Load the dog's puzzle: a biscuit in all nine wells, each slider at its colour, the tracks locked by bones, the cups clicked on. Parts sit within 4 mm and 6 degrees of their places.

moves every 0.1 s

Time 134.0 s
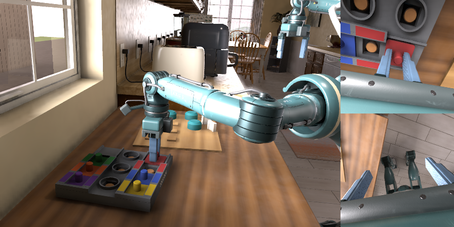C517 R624533561500600500592500539110e696491540 L493596446500600500521500598023e546545392

L495500476
L494500474
L495500476
L496500482
L497500489e502503498
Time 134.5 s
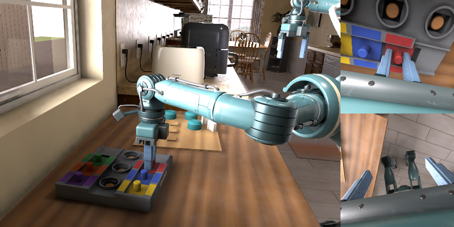C517 R624533561500600500592500539110e696491540 L490596433500600500521500598023e551544388

L499500494
L500500498
hold
hold
hold
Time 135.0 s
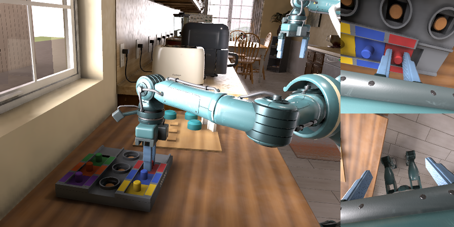C517 R624533561500600500592500539110e696491540 L490596433500600500521500598023e551545388

L501486503
L504473509500500500509
L510471522500499500500
L516475535e489494510
L520485544500499499500e487490513
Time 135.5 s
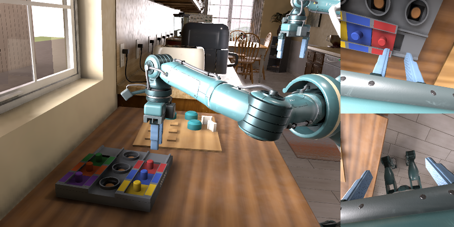C517 R624533561500600500592500539110e696491540 L495583444500600500520500598032e548543391

L523496548500498499500
L523500550500498500500
L523500550
L523500550501498500500
L523501550
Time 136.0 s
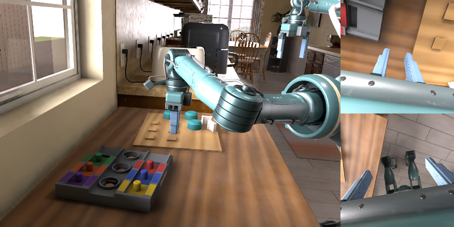C517 R624533561500600500592500539110e696491540 L507583469500600500517500599032e537543402

L523501550500498500500
L523500550500498499500
L522500550
L522501549501498500500
L523501549
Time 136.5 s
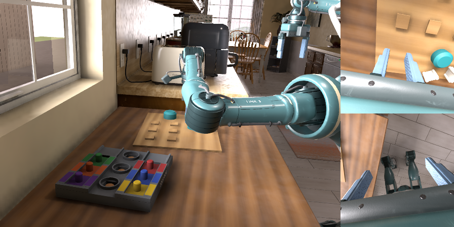C517 R624533561500600500592500539110e696491540 L521583499500600500513500599032e523553425

L523500550500498500500e487516557
L523500550e492508556
L523500550500499500500e496499551
L523500550501498499500e500492549
Re500499500 L523501550e503486546
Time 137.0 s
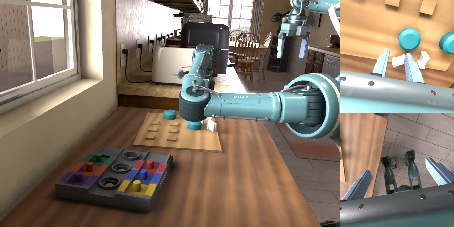C517 R624532561500600500592500539110e696491540 L534583527501600499510500599032e520556455

Re500501500 L522507548501499500500e506485543
L520513544500499500500e508494539
L515518533500499500500e508501530
L509519520501499500500
L504512509
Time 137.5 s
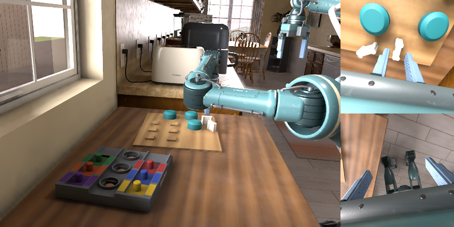C517 R624533561500600500592500539110e695491540 L542590544500600499508501600032e523553474

hold
hold
hold
L500507500
L500513500
L500514499
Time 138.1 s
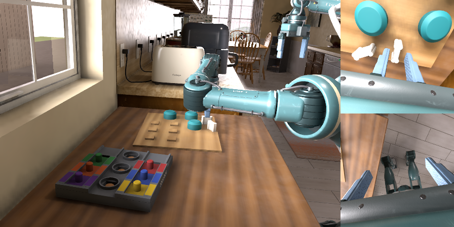C517 R624533561500600500592500539110e695491540 L542594545500600500508500600032e523555473

L500510499
L500505500500499500500
hold
hold
L500500500500500500477
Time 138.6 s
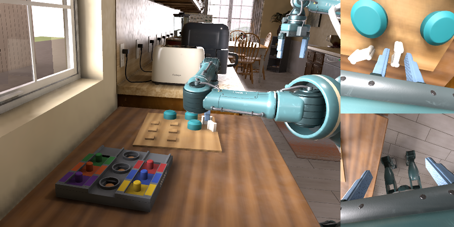C517 R624533561500600500592500539110e695491540 L542597545500600500507500600032e523556473

hold
hold
hold
hold
hold
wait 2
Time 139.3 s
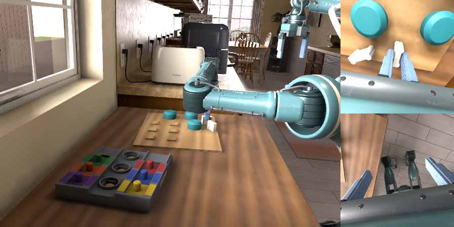C517 R624533561500600500592500539110e695491540 L542597545500600500507500600017e523556473

L498486498
L496472495500501500500
L490462488
L483461481500501500500e496479483
L474473471500502500500e494481472
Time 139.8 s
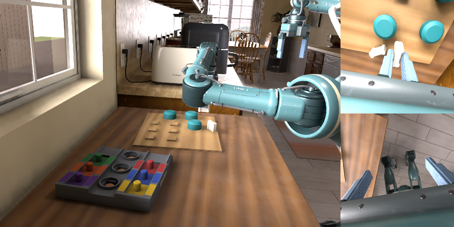C517 R624532561500600500592500539110e695491540 L536580538500600501509499600017e522550469

L467487463
L464496460499501500500
L463499460500502500500
L464500460
L464500460499501500500
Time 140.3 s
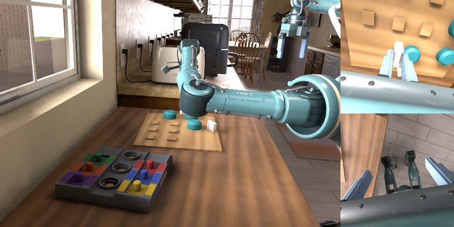C517 R624533561500600500592500539110e696491540 L518579519501600501512499599017e520550447

L463500460499502500500
L463500460
L464500460500501501500
L464500460500501501500
L463500460500502500500
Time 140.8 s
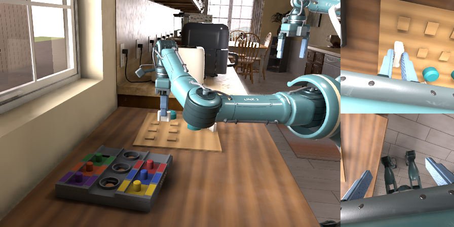C517 R624533561500600500592500539110e696491540 L496579494501600500515499599017e522552430

L463500460
L464500460499501500500
L464500460499502501500
L464500460
L463500460500501500500
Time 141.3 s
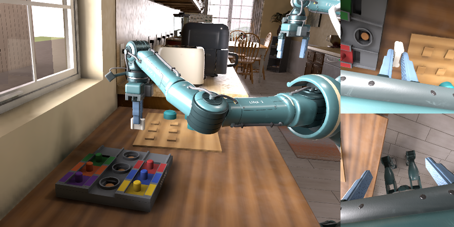C517 R624533561500600500592500539110e696491540 L476579472501600500518500598017e524552422

L463500461500502500500
L464502461
L466509463499502501500
L469516467
L479522479
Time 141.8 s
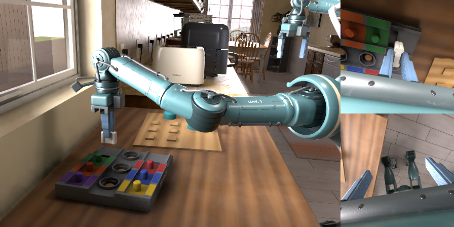C517 R624533561500600500592500539110e696491540 L458584452501600500520500598017e524552424

L489522490500501501500
L496514497
hold
hold
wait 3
L500499501
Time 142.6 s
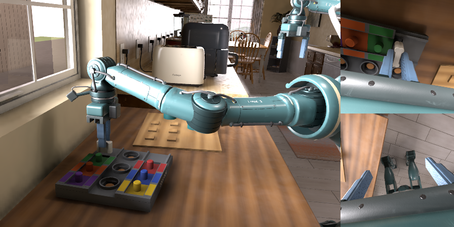C517 R624533561500600500592500539110e695491540 L456589451501600500521500598017e524552424

hold
L500500501
hold
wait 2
L500502499
L500505499
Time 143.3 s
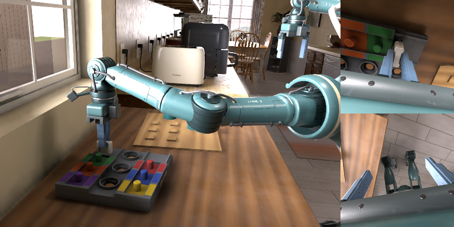C517 R624533561500600500592500539110e695491540 L456589451501600500521500598017e524552424

L500506499501500500500
L500505499
L500505499
L500505500
L500506500
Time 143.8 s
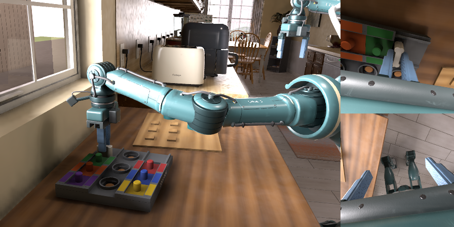C517 R624533561500600500592500539110e695491540 L456592450501600501521499598017e524553422

L500506500
L500505500
L500506500
L500507500
L500507500
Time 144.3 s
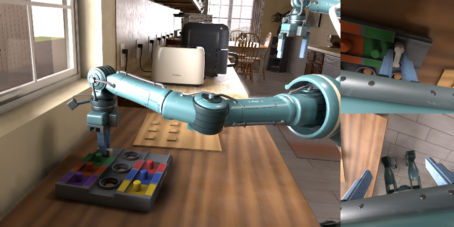C517 R624533561500600500592500539110e695491540 L457595451500600501521499598017e525553421

L500508500
L500508500
L500508500
L500510500
hold
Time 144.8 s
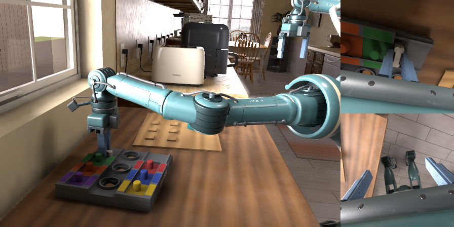C517 R625533561500600500592500539110e695491540 L457596451500600501521499598017e525553421

hold
L500509500
L500505500
L500500500
L500499500
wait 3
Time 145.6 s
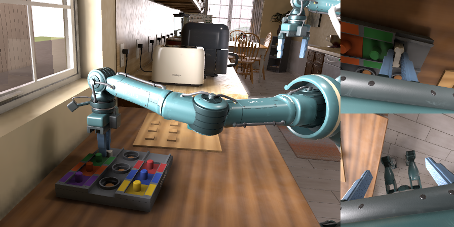C517 R624532561500600500592500539110e695491540 L457596451501600501521499598017e525553421

L500499500500500500510
L500499500500500500508
L500499500
hold
L501493501
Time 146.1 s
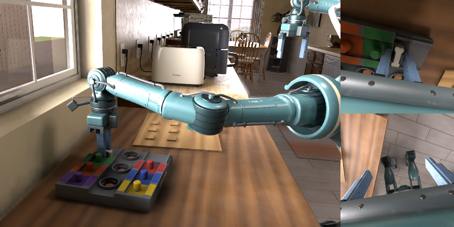C517 R624533561500600500592500539110e695491540 L456595450501600501521499598025e525553421

L503481503500501500500
L511473510500504500507
L522473520500508500500
L532481527500510500500
L537491532500511500500
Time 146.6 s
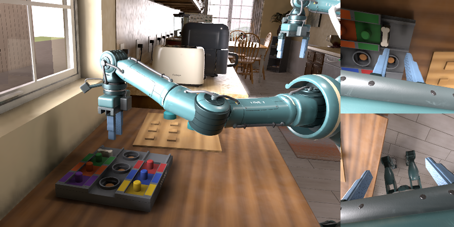C517 R624533561500600500592500539110e695491540 L465584459500600501531499595032e526552419

L539498533500511500500
L540500534500511499500
L541501535500511499500
L541501536500511499500
L540501535500511499500
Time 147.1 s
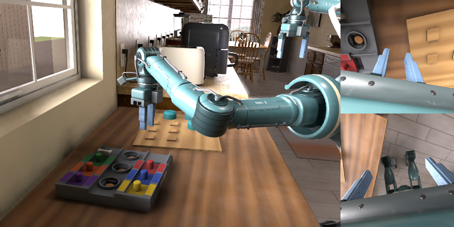C517 R624533561500600500592500539110e695491540 L487583477500600500551500586032e527552417

L540501535500511499500
L540501535500511500500
L540500535500511500500
L539500535500511499500
Re500500501 L539500535500511499500e492497525
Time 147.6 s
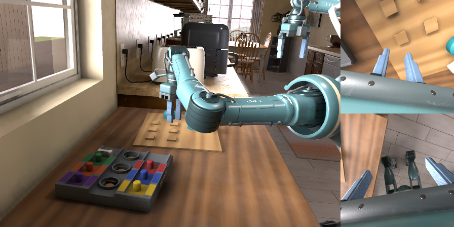C517 R624533561500600500592500539110e695491540 L509583496500600500567500574032e523553426

L540500535500511500500
L540499535501511500500
L540502534500511499500
L539501534500511499500
L539504534500511500500
